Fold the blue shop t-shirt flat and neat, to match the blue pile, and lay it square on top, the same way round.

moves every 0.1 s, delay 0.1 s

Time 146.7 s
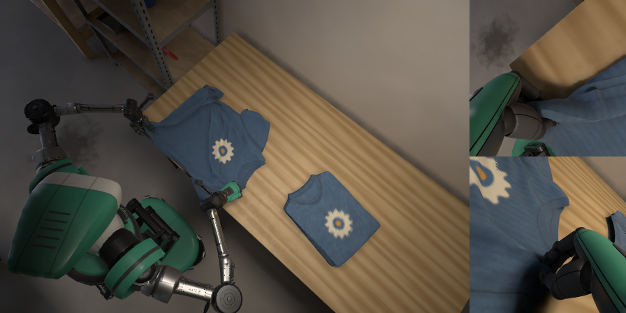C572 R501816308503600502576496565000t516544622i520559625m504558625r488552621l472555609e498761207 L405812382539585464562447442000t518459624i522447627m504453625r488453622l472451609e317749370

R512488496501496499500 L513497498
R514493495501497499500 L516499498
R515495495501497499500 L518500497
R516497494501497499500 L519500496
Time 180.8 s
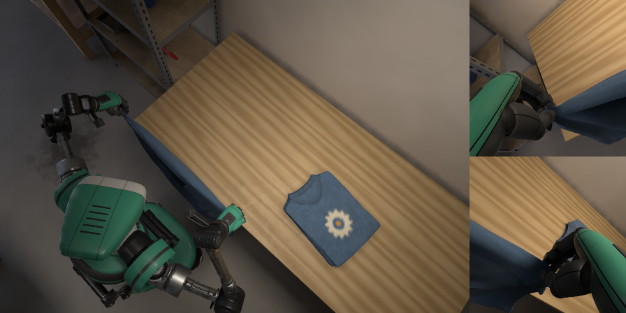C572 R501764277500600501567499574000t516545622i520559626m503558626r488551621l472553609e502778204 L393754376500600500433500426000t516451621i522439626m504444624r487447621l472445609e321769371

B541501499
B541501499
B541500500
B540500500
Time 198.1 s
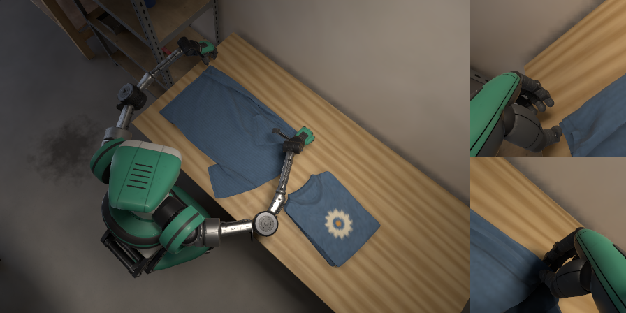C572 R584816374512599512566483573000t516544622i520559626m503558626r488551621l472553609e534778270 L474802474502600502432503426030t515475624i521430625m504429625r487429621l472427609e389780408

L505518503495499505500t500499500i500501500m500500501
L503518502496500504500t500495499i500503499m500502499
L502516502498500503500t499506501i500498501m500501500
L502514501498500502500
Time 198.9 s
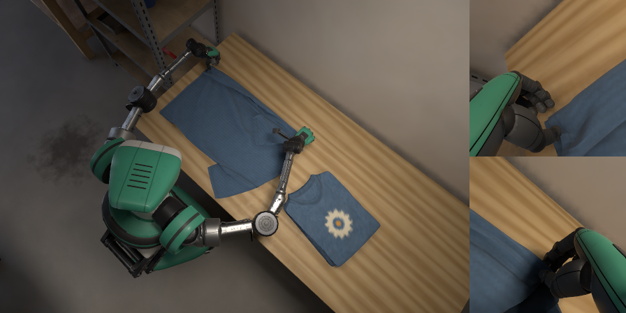C572 R584816374512599512566483573000t516545622i520559626m503558626r488551621l472553609e534778270 L476814475493599493433490426028t515474624i521432626m504432625r487431621l472429609e402780405

hold
hold
L500501500
L500503499
L500504499
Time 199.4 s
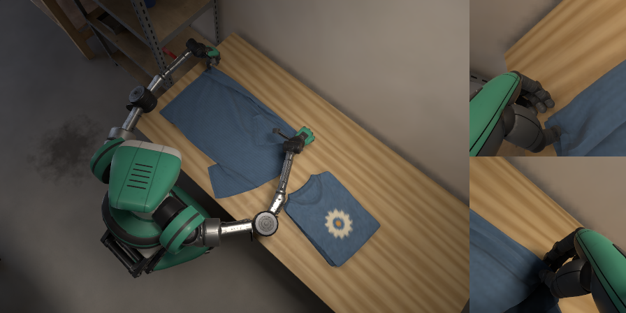C572 R584816374512599512566483573000t516545622i520559626m503558626r488551621l472553609e534778270 L476814475493600493433490426028t515474624i521432626m504432625r487431621l472429609e402780405

L499504500
L500504500
L500504500
L500505499
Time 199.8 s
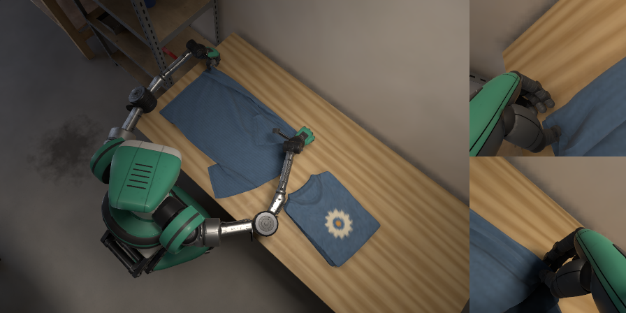C572 R584816374512599512566483573000t516545622i520559626m503558626r488551621l472553609e534778270 L476816475493600493433490426028t515474624i521432626m504432625r487431621l472429609e402781405

L500505499
L500499500
hold
L500500500
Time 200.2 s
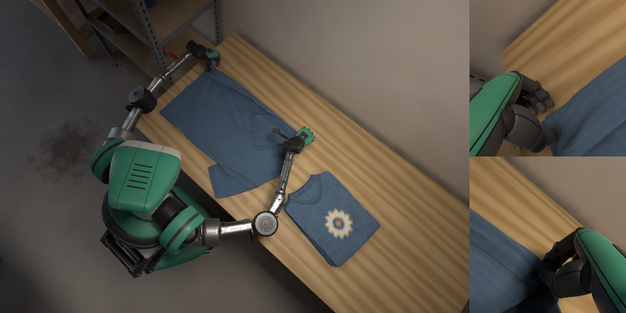C572 R584816373512599512566483573000t516545622i520559626m503558626r488551621l472553609e534778270 L476817475494600493433491426028t515474624i521432626m504432625r487431621l472429609e402781405

hold
hold
hold
Li500500499
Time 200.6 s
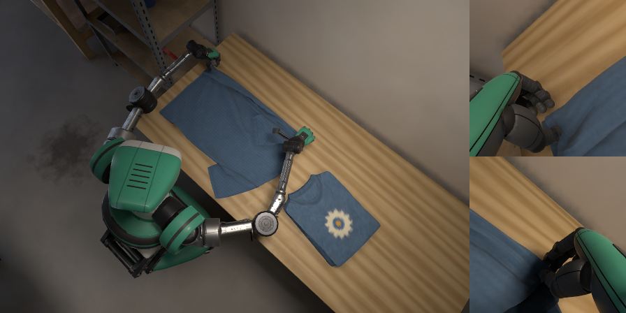C572 R584816374512599512566483573000t516545622i520559626m503558626r488551621l472553609e534778270 L476817475493600493433490426028t515475624i521432625m504432625r487431621l472429609e402781405

Lt501500501
L500501500
L500501499
L500502499i500500501
Lt501501500
hold
L499503500
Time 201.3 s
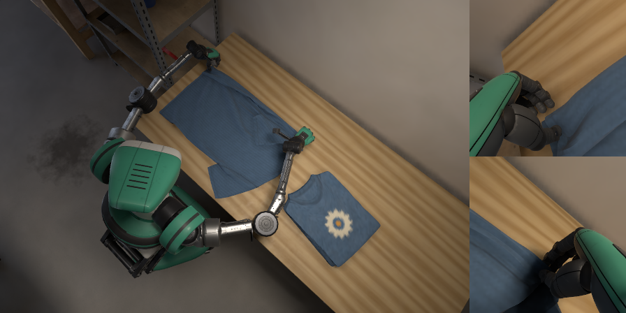C572 R584816373512599512566483573000t516545622i520559626m503558626r488551621l472553609e534778270 L476817475493600493433490426028t515474625i521432625m504432625r487431621l472429609e402781405

hold
Li500499500
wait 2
L499499500t500501499
L499497499
L498496498
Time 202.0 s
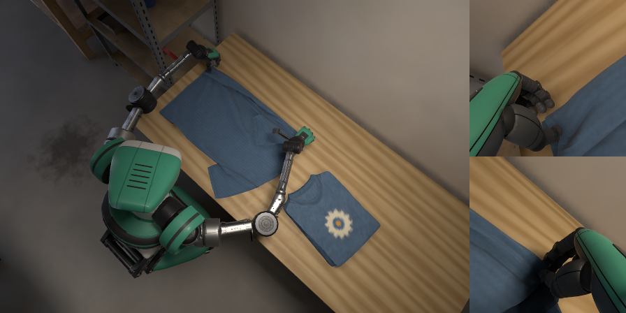C572 R584816374512599512566483573000t516545622i520559626m503558626r488551621l472553609e534778270 L476817475493600493433490426028t515475624i521432625m504432625r487431621l472429609e401781405

L497496497
L497498496t500500501
L497501496
hold
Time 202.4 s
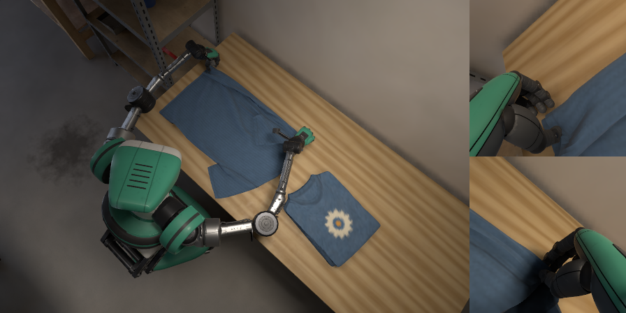C572 R584816374512599512566483573000t516545622i520559626m503558626r488551621l472553609e534778270 L475816474493600493433490426029t515476624i521432625m504432625r487431621l472429609e399782406

L499501498t500499500
hold
hold
hold
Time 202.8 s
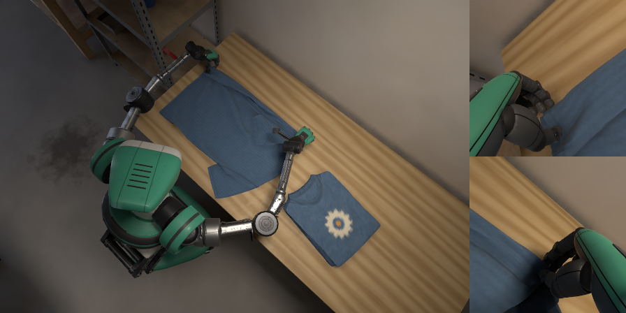C572 R584816374512599512566483573000t516545622i520559626m503558626r488551621l472553609e534778270 L475816473493600493433490426028t515475625i521431625m504432625r487431621l472429609e398783406

L500500500
L500501500
L500503500
L499504500
L499504500
L499505500
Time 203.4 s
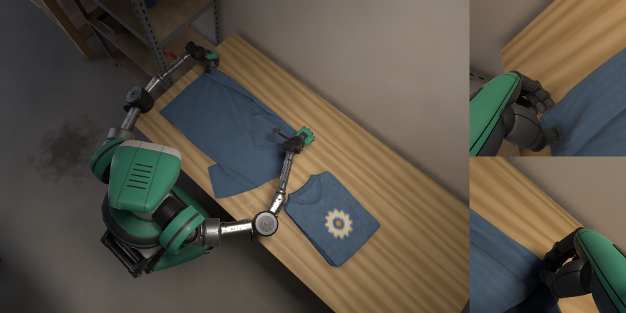C572 R584816374512599512566483573000t516545622i520559626m503558626r488551621l472553609e534778270 L475817473493600493433490426028t515475625i521432625m504432625r487431621l472429609e398783406

L500500500
hold
hold
hold
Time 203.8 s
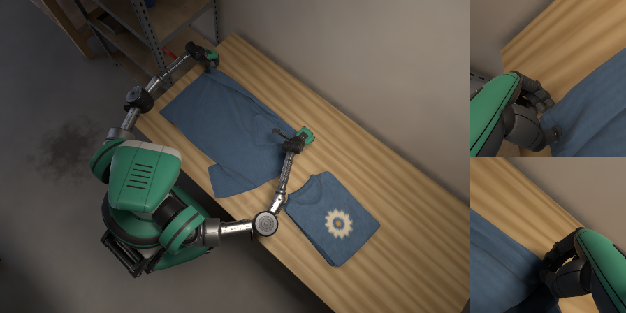C572 R584816374512599512566483573000t516545622i520559626m503558626r488551621l472553609e534778270 L475817473493600493433490426028t515475625i521432625m504432625r487431621l472429609e398783406

hold
Lt499500500
Li500501500
L499501500
L499502500
hold
Lt500496499i500502500m500501500r500505500l500505500
L500503500t501490498i500505499m500502499r500506500l500506500
Lt502484496i500508498m500504499
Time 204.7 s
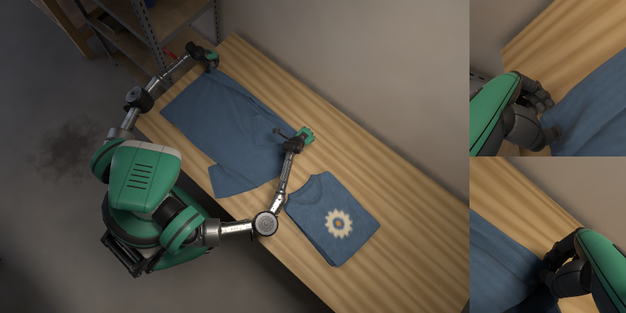C572 R584816373512599512566483573000t516545622i520559626m503558626r488551621l472553609e534778270 L475817473494600493433490426027t515474624i521432625m504432625r487432621l472430609e398783406

Lt502486496i500508498m500504499r500503500l501503500
L499502500t502483494i499510498m500505499r500502500
R500499500 L499502500t501486495i499508498m500505499r500502500l500502500
Lt501491497i500506498r500502500l500502500
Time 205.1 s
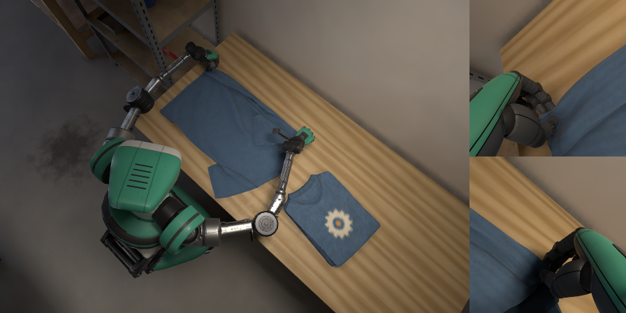C572 R584816374512599512566483573000t516545622i520559626m503558626r488551621l472553609e534778270 L475817473493600493433490426007t516460621i521440624m504436624r487438621l473436609e398783406

Lt500495499i500504499r500503500l500503500
L500503500t500499500i500503500m500501500r500503500l500503500
Lt499502501i500501500
Lt499503501
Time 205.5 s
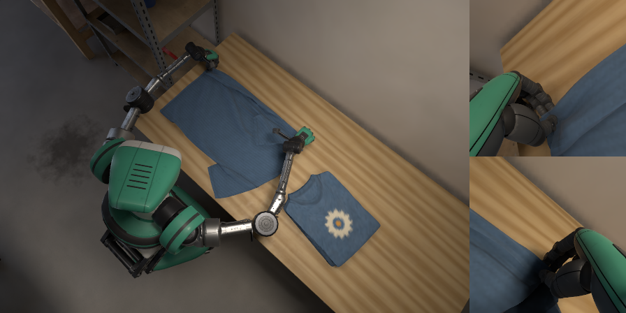C572 R584815373512599512566483573000t516545622i520559626m503558626r488551621l472553609e534778270 L475817473493600493433490426005t516459621i521441624m504438624r487441621l472439609e398783406

Lt499504501i500499500r500501500l500501500
Li500499501m500500501
Lt500504502i500498501r500498500l500498500
Lt500506502i500496501m500498501r500498500
Lt500494499i500502499m500502499r500501500l500501500
Lt502483494i500508497m500505498
Lt502479492i500511497m500506498
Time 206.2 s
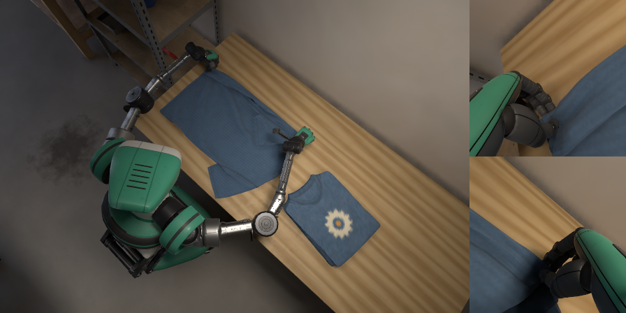C572 R584815373512599512566483573000t516545622i520559626m503558626r488551621l472553609e534778270 L475817473493600493433490426010t515464623i521440624m504438625r487441621l472439609e398783406

Lt504473486i499515494m500508497
Lt503474486r500501500l500501500
Lt505468481i499520492m501510496
Lt506466479i500521491m501511495r500501500
Lt506466479i499522490r500502500l500501500
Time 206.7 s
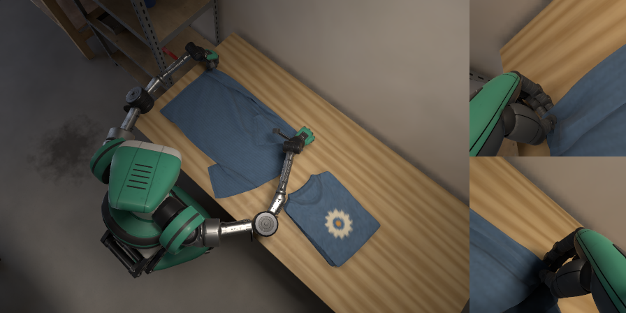C572 R584815373512599512566483573000t516545622i520559626m503558626r488551621l472553609e534778270 L475817473493600493433490426002t516458621i521441624m504441624r487443621l472442609e398783406

Lt505465478i499523490m501512495l500502500
Lt505465478r500502500
L500503500
Lm500512495r500501500l500501500
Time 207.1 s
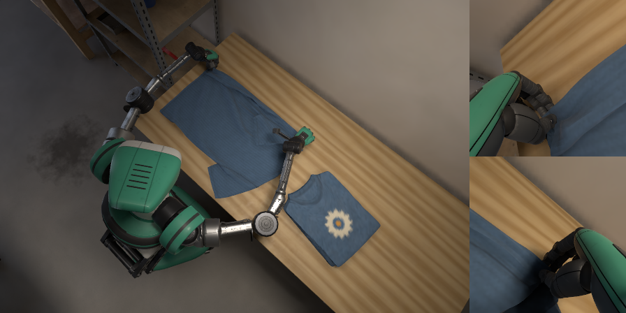C572 R584815373512599512566483573000t516545622i520559626m503558626r488551621l472553609e534778270 L475817473494600493433490426000t516457621i520441625m505442624r487446621l472443609e398783406

Lt506465478i500524489
Lr500501500
Lt506464478m501512494l501501500
hold
Li498525489
Lt505464477m500513494
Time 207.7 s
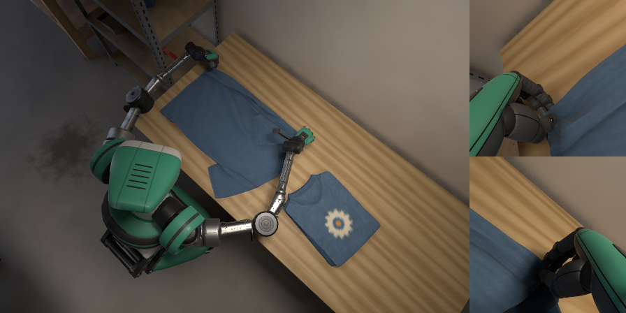C572 R584815373512599512566483573000t516545622i520559626m503558626r488551621l472553609e534778270 L475817473494600493433491426000t517456622i522441625m505442625r487447621l473445609e397783406

R499499500 L499501499r500501500l500501500
R497496498 L497498497501500499500
R495490494 L494491494503500498500i497526488m500514494
R492485491 L491484491505500496500
R490481488501500500500 L489477488505500495500t505463477r500501500
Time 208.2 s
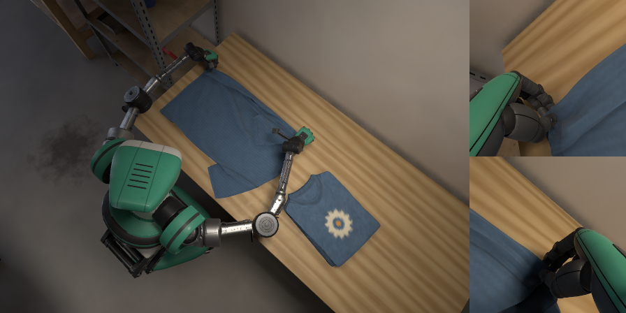C572 R583814373512599512566483573000t516545622i520559626m503558626r488551621l472553609e534777268 L474816472495600495433493426000t517456622i522441626m505442625r487447622l473446609e394784407

R488478486 L487474485505500494500l500501500
R487475485501500500500 L485473484505500495500t505463476m501514493
R485475484501500499500 L484474484504501496500t505463476i496527487r500501500
R484475483501500499500 L484474484503501497500m500515493
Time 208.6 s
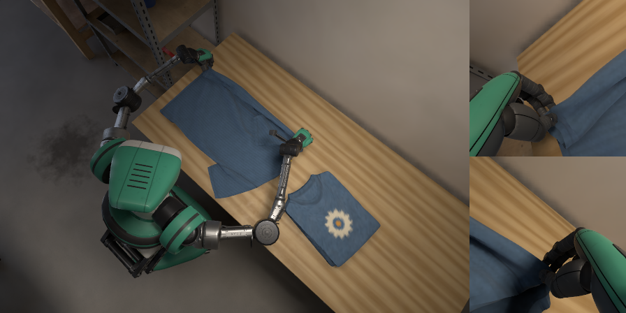C572 R579805367512598513566482573000t516545622i520559626m503558626r488551621l472553609e534775261 L469806467502600503433504426000t517456622i523441626m505442626r487448622l473447609e380786408

R485475483501500499500 L485474483502500497500
R485475483501500499500 L484474482502500497500i496527487
R484475483501500499500e497491481 L484475482502500498500
R484473483502500499500 L484475482503500498500l500501500
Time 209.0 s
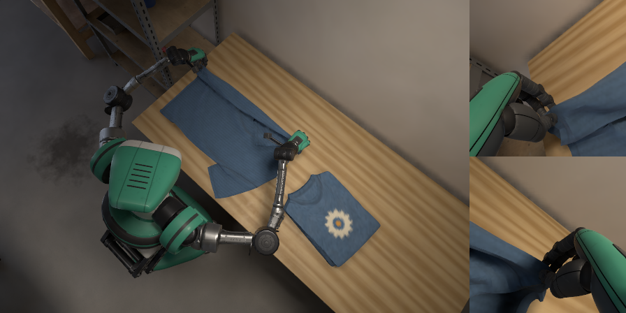C572 R572795360514598515566479572000t516545622i520559626m503558626r488551621l472553609e533773253 L463795460507599508433511426000t517456622i523441626m503443626r487449622l473447609e371784408

R484473482 L484474483503500497500
R484475482501500499500 L484475483502500497500i497528487e480491497
R485474483501500499500 L484474483502500498500
R485475484501500499500 L485474483502500498500
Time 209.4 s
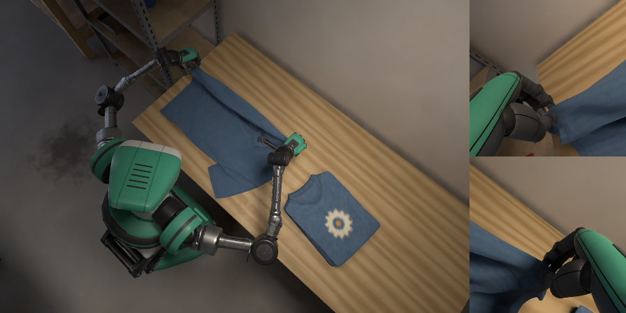C572 R566784353516597518566476571000t516545622i520559626m503558626r488551621l472553609e532770246 L456785453511599512434516427000t517456622i522440626m503443626r487449622l473448609e362782407

R485473484 L485473483502501498500t505462476r500501500
R485474484501499499500 L485474483502501498500
R485473483 L485473484502500498500
R485474483501500499500 L485474484502500498500
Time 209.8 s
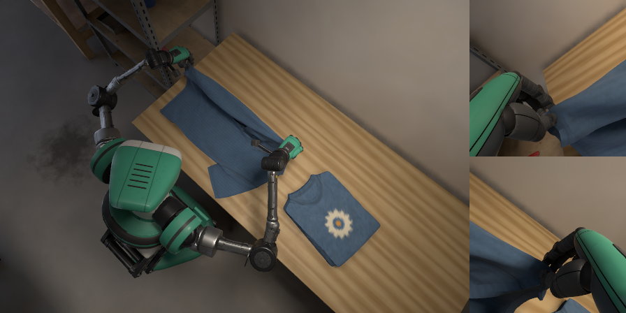C572 R560774347518596520565473571000t516545622i520559626m503558626r488551621l472553609e531768241 L450775447514598516434521428000t516456622i522440626m503443626r487450622l473448609e356779405

R485474484 L485473483502500498500
R485474484501500499500e497493492 L485474483502500498500
R485473484501500499500e495492492 L485473484502500498500
R486474484501500499500 L486474485502500498500
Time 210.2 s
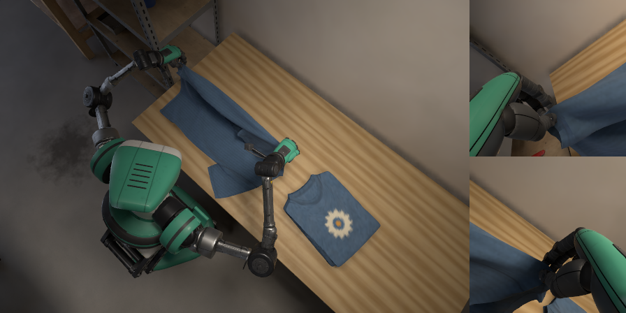C572 R554763340519596521565471571000t516545622i520559626m503558626r488551621l472553609e529766238 L444764440517597519435525428000t516456622i522440626m503443626r487450622l473448609e352776404

R488478486 L487478486502500498500
R490482490501500499500 L490482489
R492487492 L492486492501500499500
R495491494 L495491495
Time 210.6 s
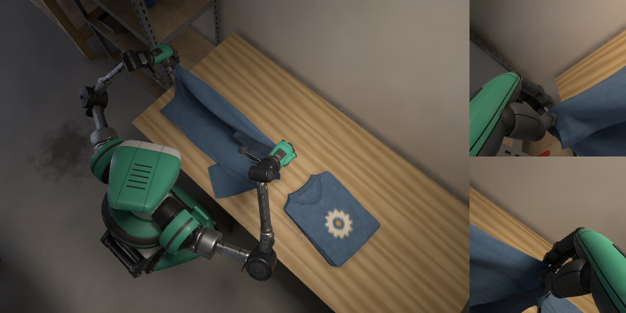C572 R549754334521595523564469570000t516545622i520559626m503558626r488551621l472553609e528764236 L439755434520596522436529429000t516456622i522440626m503443626r487450622l473448609e350773403

hold
hold
hold
hold
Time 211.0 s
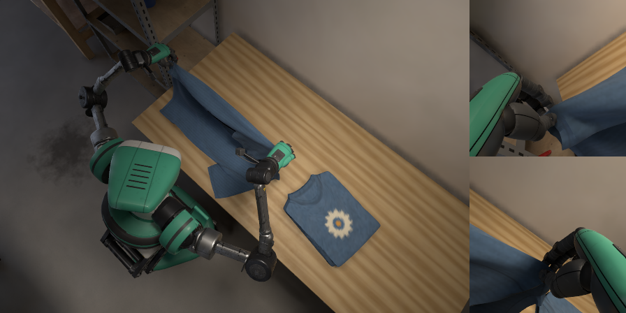C572 R547752333521595523564469570000t516545622i520559626m503558626r488551621l472553609e528764235 L437753433520595523436530429000t516456622i522440626m503443626r487450622l473448609e350773403

hold
hold
hold
hold
